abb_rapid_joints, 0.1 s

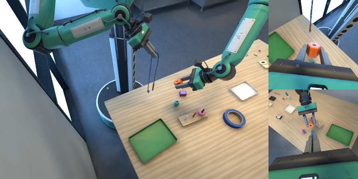R joints 56 -5 -84 110 41 -68 27, 320 296 380, 8 70 -71, 99 -12 -1, 3. L joints -14 92 -33 104 -40 52 54, 318 438 221, -7 -72 -69, -99 15 -5, 39. Torso joints 901. Camera 842 340 816, -58 -15 -80, -25 97 0
T_ROB_R: MoveAbsJ [56.0,-5.5,-84.5,110.5,40.7,-68.2,26.9], vmax, fine, tool0;
T_ROB_R: g_MoveTo 2.6;
T_ROB_L: MoveAbsJ [-14.3,91.8,-33.5,104.3,-39.7,51.5,54.4], vmax, fine, tool0;
T_ROB_L: g_MoveTo 39.1;
Set_torso [901.4];

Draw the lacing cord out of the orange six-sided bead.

T_ROB_R: MoveAbsJ [55.2,-4.9,-87.3,105.9,41.2,-67.8,25.1], vmax, fine, tool0;
T_ROB_R: g_MoveTo 0.0;
T_ROB_L: MoveAbsJ [-10.1,85.6,-29.5,102.7,-57.8,57.2,65.2], vmax, fine, tool0;
T_ROB_L: g_MoveTo 29.3;
